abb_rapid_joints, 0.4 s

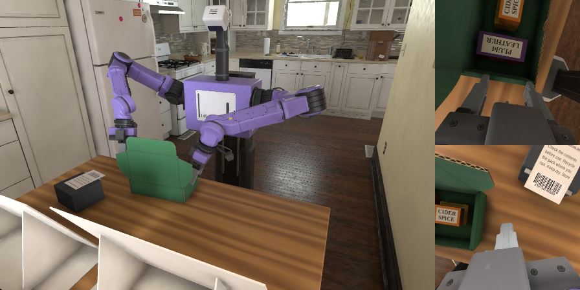R joints 143 48 35 117 -61 -58 42, 519 -217 102, 34 11 -93, 44 -89 6, 0. L joints 113 44 64 112 -51 -64 -6, 470 73 70, 5 -37 -93, -99 -13 0, 64. Torso joints 727. Base. Camera 1225 524 582, -83 -39 -41, -42 91 -1
T_ROB_R: MoveAbsJ [142.9,47.9,34.8,116.7,-61.4,-58.5,42.4], vmax, fine, tool0;
T_ROB_R: g_MoveTo 0.0;
T_ROB_L: MoveAbsJ [113.5,43.7,63.9,111.9,-51.2,-64.1,-6.1], vmax, fine, tool0;
T_ROB_L: g_MoveTo 63.7;
Set_torso [726.7];
Set_base [0.0,0.0,0.0];

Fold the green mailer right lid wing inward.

T_ROB_R: MoveAbsJ [142.5,41.9,32.6,111.2,-65.0,-53.6,61.4], vmax, fine, tool0;
T_ROB_R: g_MoveTo 0.4;
T_ROB_L: MoveAbsJ [112.3,43.5,63.2,111.4,-52.6,-62.6,-6.7], vmax, fine, tool0;
